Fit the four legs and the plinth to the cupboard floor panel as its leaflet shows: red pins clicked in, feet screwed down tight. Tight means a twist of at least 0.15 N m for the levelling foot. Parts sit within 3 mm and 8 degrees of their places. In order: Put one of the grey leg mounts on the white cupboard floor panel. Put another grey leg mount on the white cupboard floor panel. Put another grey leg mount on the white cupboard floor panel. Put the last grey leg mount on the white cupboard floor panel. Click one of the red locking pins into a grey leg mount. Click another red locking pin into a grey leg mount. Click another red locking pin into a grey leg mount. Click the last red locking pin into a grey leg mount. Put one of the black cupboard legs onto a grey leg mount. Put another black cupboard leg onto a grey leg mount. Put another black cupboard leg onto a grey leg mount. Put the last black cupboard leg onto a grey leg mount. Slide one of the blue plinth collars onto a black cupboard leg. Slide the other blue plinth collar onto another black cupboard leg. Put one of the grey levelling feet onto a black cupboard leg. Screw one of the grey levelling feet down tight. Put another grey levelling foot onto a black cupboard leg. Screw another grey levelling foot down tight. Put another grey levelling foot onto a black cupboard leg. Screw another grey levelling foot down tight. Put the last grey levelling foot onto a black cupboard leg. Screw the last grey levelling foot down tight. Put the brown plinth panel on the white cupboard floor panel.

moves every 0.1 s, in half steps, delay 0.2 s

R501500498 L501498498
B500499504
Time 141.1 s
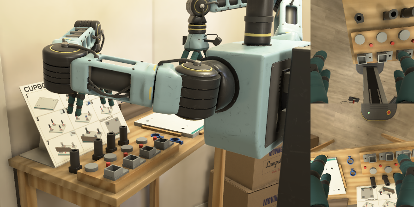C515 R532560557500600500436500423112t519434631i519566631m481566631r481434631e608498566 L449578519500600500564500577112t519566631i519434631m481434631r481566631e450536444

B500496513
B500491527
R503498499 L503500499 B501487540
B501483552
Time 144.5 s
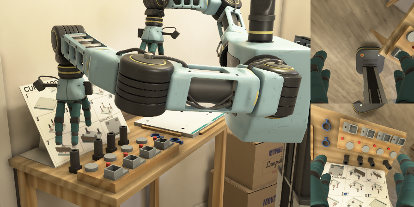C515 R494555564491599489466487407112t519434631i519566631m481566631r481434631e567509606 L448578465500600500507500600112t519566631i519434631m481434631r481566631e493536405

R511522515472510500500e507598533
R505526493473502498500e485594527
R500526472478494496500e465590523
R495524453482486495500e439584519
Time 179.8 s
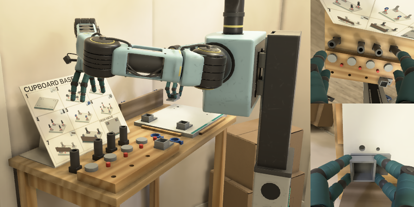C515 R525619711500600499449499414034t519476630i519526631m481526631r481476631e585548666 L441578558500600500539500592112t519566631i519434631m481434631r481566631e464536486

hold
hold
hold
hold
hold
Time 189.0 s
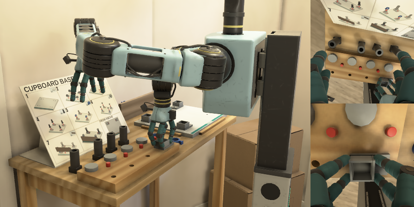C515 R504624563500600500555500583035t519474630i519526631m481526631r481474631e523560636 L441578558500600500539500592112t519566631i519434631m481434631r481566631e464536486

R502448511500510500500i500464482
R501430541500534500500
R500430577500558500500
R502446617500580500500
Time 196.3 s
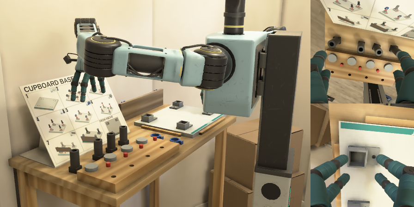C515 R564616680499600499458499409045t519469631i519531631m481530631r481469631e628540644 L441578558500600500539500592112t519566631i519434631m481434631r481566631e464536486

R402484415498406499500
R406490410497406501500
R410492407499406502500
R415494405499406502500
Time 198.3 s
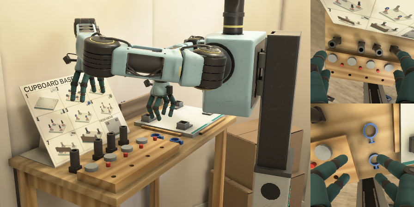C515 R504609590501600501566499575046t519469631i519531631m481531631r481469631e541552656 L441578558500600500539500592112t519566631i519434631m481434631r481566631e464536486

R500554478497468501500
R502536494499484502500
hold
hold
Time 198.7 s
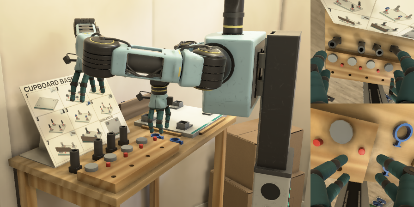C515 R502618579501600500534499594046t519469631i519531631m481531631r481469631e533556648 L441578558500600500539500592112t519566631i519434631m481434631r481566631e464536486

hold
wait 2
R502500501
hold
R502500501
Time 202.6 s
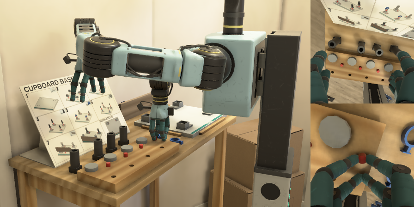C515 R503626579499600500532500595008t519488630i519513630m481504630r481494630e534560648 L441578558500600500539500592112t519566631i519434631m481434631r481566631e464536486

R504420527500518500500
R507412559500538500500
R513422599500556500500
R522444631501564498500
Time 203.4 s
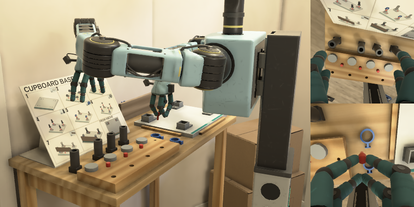C515 R506608601499600499566501575008t519489630i519512630m481504630r481495630e553551662 L441578558500600500539500592112t519566631i519434631m481434631r481566631e464536486

R576502647501572498500
R586502643501572498500
R598502635501572498500
R607504627503572497500
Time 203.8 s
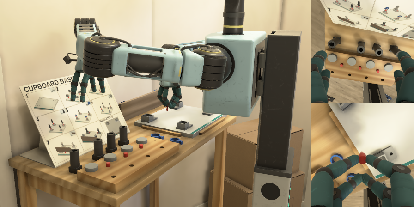C515 R516607628499600499591501541008t519489630i519512630m481504630r481495630e583548666 L441578558500600500539500592112t519566631i519434631m481434631r481566631e464536486

R614504620503570497500e632478442
R622506612503570497500e620486433
R624512600501568498500
R621524586501566498500
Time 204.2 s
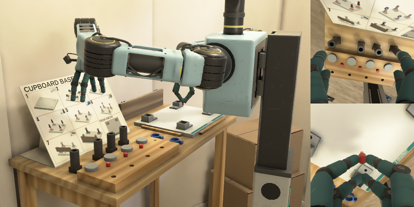C515 R533608651499600499600501498008t519489630i519512630m481504630r481495630e609543659 L441578558500600500539500592112t519566631i519434631m481434631r481566631e464536486

R601544565501558498500
R577558545501550498500
R546562524501534498500
R524556511503522499500
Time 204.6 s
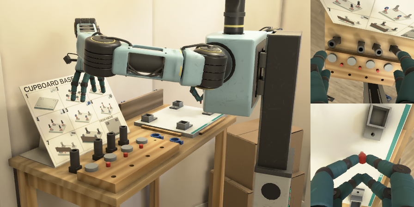C515 R554612667499600499592500460008t519489630i519512630m481504630r481495630e626540647 L441578558500600500539500592112t519566631i519434631m481434631r481566631e464536486

R510536502503510499500
hold
R501504496
hold
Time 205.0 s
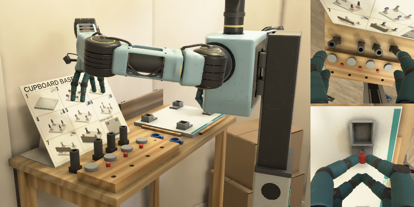C515 R559622671500600499584500445008t519489630i519512630m481504630r481495630e627539646 L441578558500600500539500592112t519566631i519434631m481434631r481566631e464536486

Rt500521489i500466477
R501498498
hold
hold
R500496496
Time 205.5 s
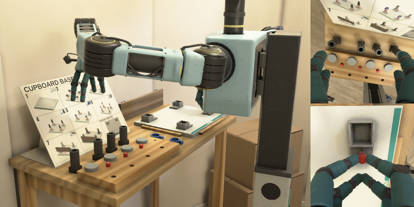C515 R560623671500600500583500445008t519489630i519512630m481504630r481495630e627539646 L441578558500600500539500592112t519566631i519434631m481434631r481566631e464536486

hold
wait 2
R501500498
R501502498
R501504498
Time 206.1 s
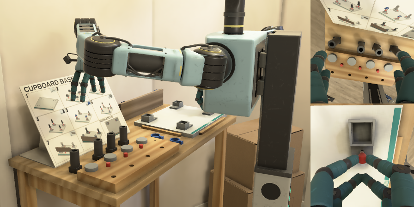C515 R559622671500600500583500445008t519488630i519512630m481504630r481495630e627539646 L441578558500600500539500592112t519566631i519434631m481434631r481566631e464536486

R501504498
R501506498
R501508496e499506502
Re500510500
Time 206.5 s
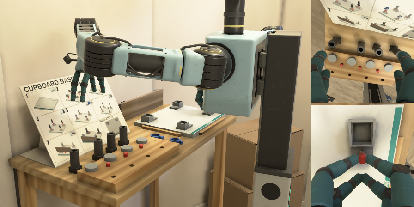C515 R559623671500600500583500445008t519488630i519512630m481504630r481495630e626539646 L441578558500600500539500592112t519566631i519434631m481434631r481566631e464536486

hold
hold
hold
R501500498
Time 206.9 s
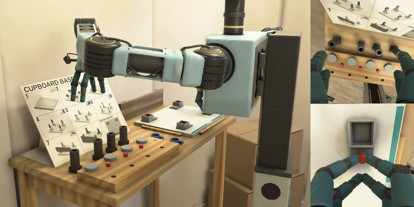C515 R559624671500600500583500445008t519488630i519512630m481504630r481495630e626541646 L441578558500600500539500592112t519566631i519434631m481434631r481566631e464536486

hold
R501504498
R501508498
R501512498
R501514498
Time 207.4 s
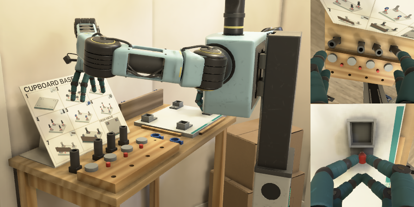C515 R559625671500600500583500445008t519488630i519512630m481504630r481495630e626541646 L441578558500600500539500592112t519566631i519434631m481434631r481566631e464536486

R501516498
R500516500
R500516500
R503518499
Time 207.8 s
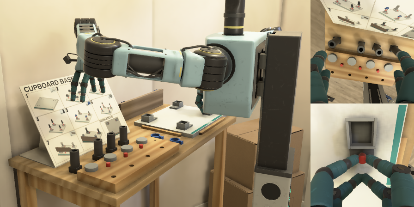C515 R559627671500600500583500445007t519488630i519512630m481504630r481495630e625541647 L441578558500600500539500592112t519566631i519434631m481434631r481566631e464536486

R503518499
R502516501
Rt500522488i500467479
hold
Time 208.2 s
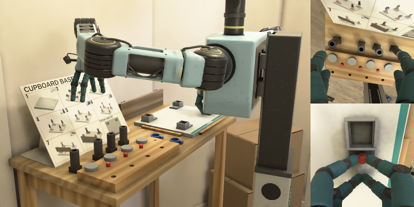C515 R559628671500600501583500445007t519488630i519512630m481504630r481495630e625541648 L441578558500600500539500592112t519566631i519434631m481434631r481566631e464536486

hold
Rt500521489i500468481m500470478r500530479
R500506500t500511496i500484493m500484492r500516492
R500500500t500499500i500501500m500501500r500499500
R501498498t500497500i500502500m500502500r500498500
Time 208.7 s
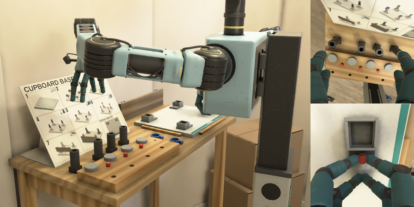C515 R559628671500600501583500445007t519488630i519512630m481504630r481495630e625541648 L441578558500600500539500592112t519566631i519434631m481434631r481566631e464536486

R503498499t500495500i500504500m500504500r500496500
R503496499t500492500i500507500m500512500r500490500
R501490498t500493501i500508501r500489501
R500470496t500497501i500505501m500510501
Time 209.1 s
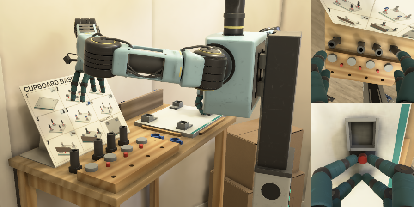C515 R559628671500600500583500445015t519485630i519516630m481508630r481491630e625541648 L441578558500600500539500592112t519566631i519434631m481434631r481566631e464536486

R495448492500496500500i500500501
R472432478500484500500m500503500r500497500
R447428460500472500500m500502500
R416440435500462500500
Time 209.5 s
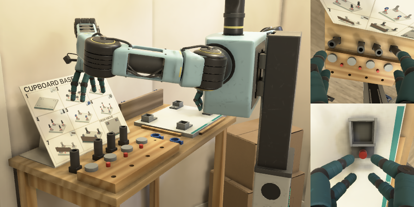C515 R559622670500600500584500446025t519480631i519521631m481518631r481482631e626540646 L441578558500600500539500592112t519566631i519434631m481434631r481566631e464536486

R395456416500456500500
R386472402500452500500
R385484393500450500500
R392490387497450501500
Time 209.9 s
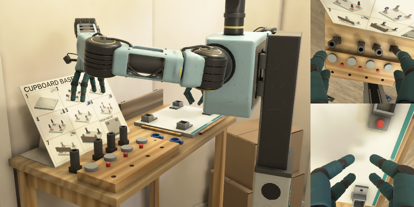C515 R544613659500600500594500467023t519480631i519520631m481520631r481480631e620541652 L441578558500600500539500592112t519566631i519434631m481434631r481566631e464536486

R396490382497452501500
R400490377499452502500e350522543
R403490374499452502500e341514528
R411492371499450502500e334512508
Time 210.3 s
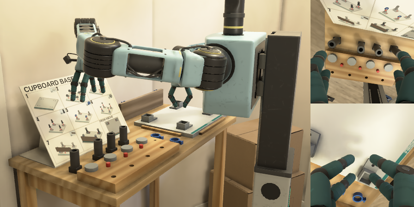C515 R524611640501600500600499496023t519480631i519520631m481520631r481480631e599546663 L441578558500600500539500592112t519566631i519434631m481434631r481566631e464536486

R419492366499450502500e336514492
R425492361499450502500
R431492357499452502500
R436492355497452501500
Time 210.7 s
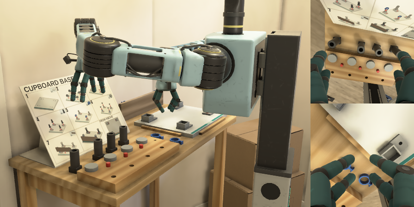C515 R508609617501600501596499526023t519480631i519520631m481520631r481480631e570549666 L441578558500600500539500592112t519566631i519434631m481434631r481566631e464536486

R444492352497452501500
R451492350497452501500
R457494350499452502500
R464504355499454502500e396504397
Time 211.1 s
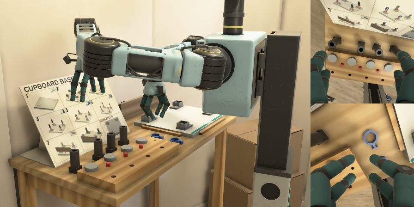C515 R497608592501600500585499553023t519480631i519520631m481520631r481480631e543551657 L441578558500600500539500592112t519566631i519434631m481434631r481566631e464536486

R471516364499456504500e415506398
R481536390497462503500e441516415
R488552420497468503500e461522434
R496558455497478501500e481526460
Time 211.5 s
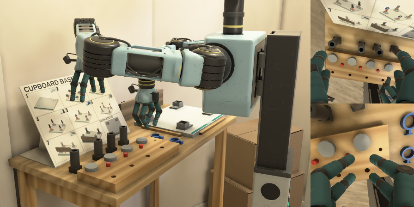C515 R490609567501600501566499575023t519480631i519520631m481520631r481480631e523552638 L441578558500600500539500592112t519566631i519434631m481434631r481566631e464536486

R499554480499486502500
R500536496
hold
hold
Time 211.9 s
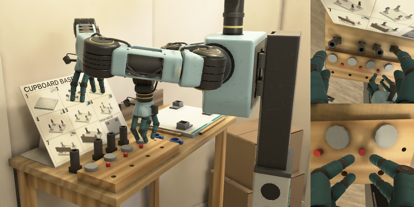C515 R489619559501600501556499583023t519480631i519520631m481520631r481480631e517556629 L441578558500600500539500592112t519566631i519434631m481434631r481566631e464536486

hold
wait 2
R503500503
hold
hold
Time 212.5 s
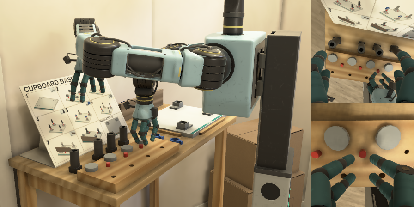C515 R489620559500600500556500583023t519480631i519520631m481520631r481480631e517557629 L441578558500600500539500592112t519566631i519434631m481434631r481566631e464536486

hold
R504506500500498500500
R504514500
R504524500
R504528500
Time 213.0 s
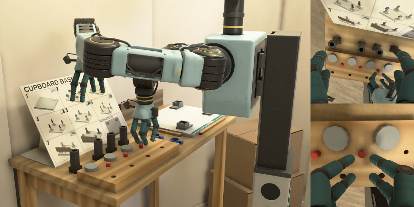C515 R489621559500600500555500583023t519480631i519520631m481520631r481480631e518557629 L441578558500600500539500592112t519566631i519434631m481434631r481566631e464536486

R504526500497500501500
R503518499
R502510501
hold
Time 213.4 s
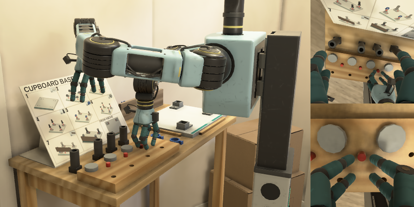C515 R490625559500600500555500584023t519480631i519520631m481520631r481480631e518559629 L441578558500600500539500592112t519566631i519434631m481434631r481566631e464536486

hold
hold
Rt500504500i500495500m500495500r500505500
hold
Rt500504500i500495500m500495500
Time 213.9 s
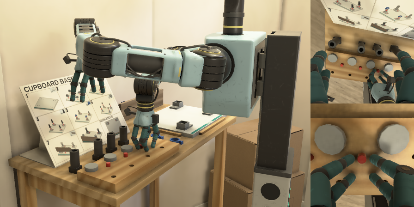C515 R489626559500600499555501584023t519480631i519520631m481520631r481480631e518560629 L441578558500600500539500592112t519566631i519434631m481434631r481566631e464536486

Rt500504500i500495500m500495500r500505500
Rt500504500i500495500m500495500r500505500
Rt500504500i500495500m500495500
Rt500499500i500500499m500495500r500505500
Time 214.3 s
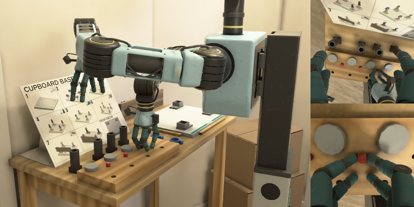C515 R489626559500600499555501584014t519485631i519515631m481515631r481485631e518560629 L441578558500600500539500592112t519566631i519434631m481434631r481566631e464536486

Ri500500499m500495500r500505500
Rm500495500r500505500
Rm500495500r500505500
Rt500505498i500493497m500494497r500506497
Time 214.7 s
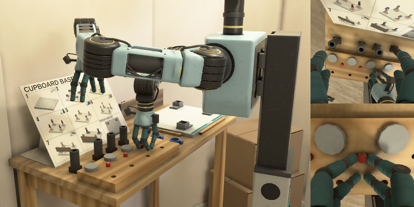C515 R489626559500600499555501584013t519485631i519514631m481509631r481491631e518560629 L441578558500600500539500592112t519566631i519434631m481434631r481566631e464536486

Rt500515494i500479490m500481489r500519489
Rt500523489i500467481m500469478r500530479
Rt500524487i500466478m500468475r500532476
R502484501t500520490i500469482m500471480r500529480
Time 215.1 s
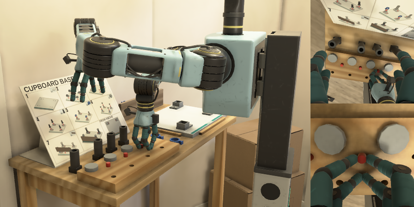C515 R489626559500600499555501584010t519487630i519513630m481506631r481494630e518560629 L441578558500600500539500592112t519566631i519434631m481434631r481566631e464536486

R502460501t500514493i500477488m500479487r500521487
R505432515500506500500t500509496i500484493m500486492r500514492
R510412540500520500500
R519414578501532498500t500512495i500480491m500482490r500518490
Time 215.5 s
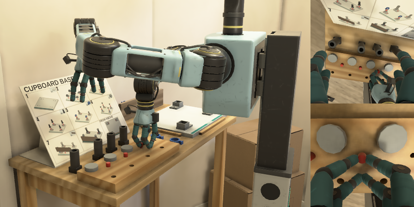C515 R489624559500600499555501584008t519488630i519512630m481505630r481495630e518558629 L441578558500600500539500592112t519566631i519434631m481434631r481566631e464536486

R528430616501542498500t500515493i500477488m500478487r500521487
R535456642501546498500t500517492i500473485m500475484r500525484
R538476656501550498500t500519490i500470482m500472481r500527481
R538490661503550499500t500521489i500468479m500470478r500530478
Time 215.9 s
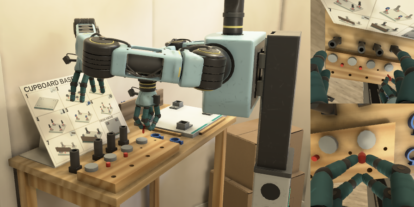C515 R492610570499600499567501574008t519487630i519512630m481505630r481495630e524552640 L440578558500600500539500592112t519566631i519434631m481434631r481566631e464536486

R538498661503550499500t500522488i500466478m500469476r500531477
R538500661503550499500t500522489m500469477
R539502659501550498500
R538502661501550498500
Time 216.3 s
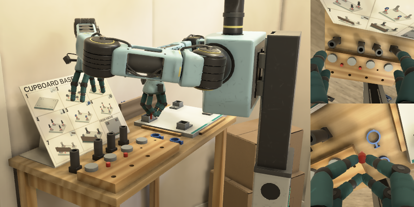C515 R498607598499600499586502551008t519488630i519512630m481505630r481495630e546550658 L441578558500600500539500592112t519566631i519434631m481434631r481566631e464536486

R540502662501550496500
R538502661503550497500
R538502661503550499500
R538502661503550499500
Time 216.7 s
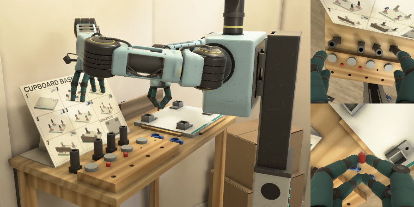C515 R504607626499600498597501522007t519488630i519512630m481505630r481495630e570549666 L441578558500600500539500592112t519566631i519434631m481434631r481566631e464536486

R538502661503550499500
R538502661503548499500
R538502661503548499500
R538508656503548499500
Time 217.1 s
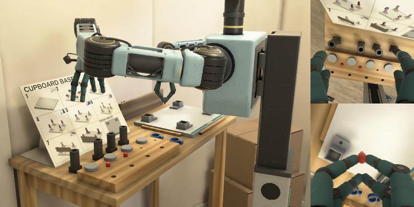C515 R511607654500600499600500492007t519488630i519512630m481505630r481495630e587547666 L441578558500600500539500592112t519566631i519434631m481434631r481566631e464536486

R536518649503548499500
R532534628504544500500
R526552600504538500500
R520562566504528500500e483504506
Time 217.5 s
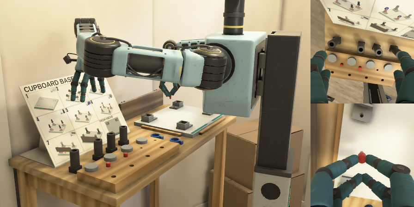C515 R517609682500600498593499464007t519488630i519512630m481505630r481495630e591547665 L441578558500600500539500592112t519566631i519434631m481434631r481566631e464536486

R512560535504518501500
R506546513504510501500
hold
hold
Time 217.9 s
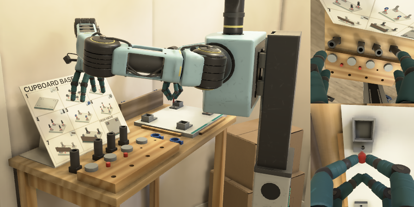C515 R520619696500600499585500447007t519488630i519512630m481505630r481495630e589548666 L441578558500600500539500592112t519566631i519434631m481434631r481566631e464536486

Rt500516493i500472484m500475484r500525484
Rt500510497i500481491m500483491r500517491
Rt500509497i500483492m500486492r500514492
Rr500514493
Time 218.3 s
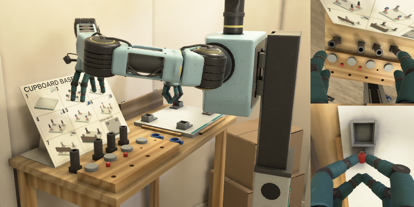C515 R520622697500600500584500445008t519488630i519512630m481505630r481495630e588548666 L441578558500600500539500592112t519566631i519434631m481434631r481566631e464536486

hold
R500498496
R500498494
hold
hold
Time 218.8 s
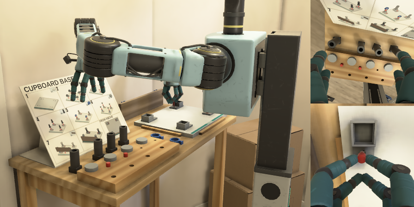C515 R520622697500600500584500445009t519487630i519512630m481505630r481494630e588548666 L441578558500600500539500592112t519566631i519434631m481434631r481566631e464536486

hold
R503500497
R504502495
R504504495
hold
